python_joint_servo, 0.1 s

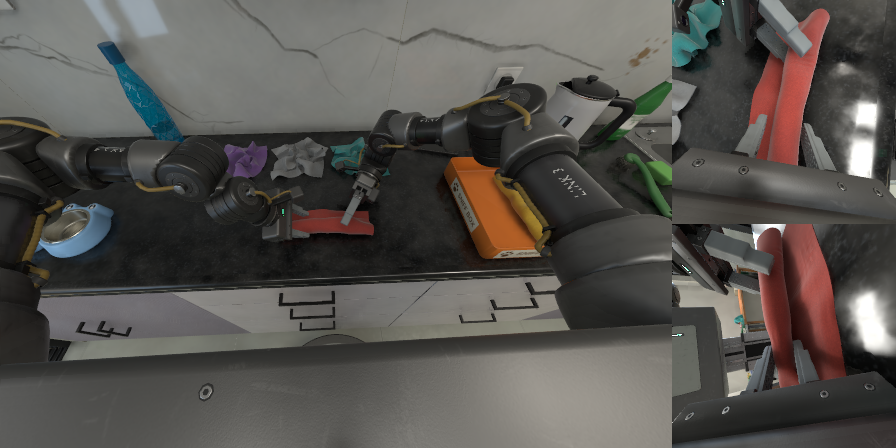R joints 89 10 -121 66 -50 76 86, 457 -46 34, -76 50 -42, 49 0 -87, 26. L joints 87 33 -98 129 -53 -27 82, 451 63 37, 28 -50 -82, -95 0 -32, 47. Torso joints 689. Base. Head -3 56. Camera 121 -4 523, 56 -3 -83, -5 -100 0
right.servo_j([1.555, 0.180, -2.114, 1.160, -0.877, 1.327, 1.496])
right.gripper.move(0.026)
left.servo_j([1.513, 0.568, -1.705, 2.255, -0.931, -0.464, 1.427])
left.gripper.move(0.047)
torso.move(0.689)
base.move(0.000, 0.000, 0.000)
head.move(-0.054, 0.979)

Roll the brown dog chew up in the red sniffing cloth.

right.servo_j([1.556, 0.182, -2.112, 1.162, -0.877, 1.327, 1.496])
right.gripper.move(0.022)
left.servo_j([1.482, 0.561, -1.717, 2.313, -0.926, -0.643, 1.391])
